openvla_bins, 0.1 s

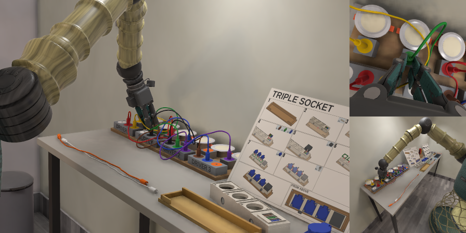R -89 23 2100, 30 85 44, 57 21 -79, 15. Camera 1422, 4 -97 -24

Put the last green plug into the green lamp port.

128 128 127 128 128 129 64
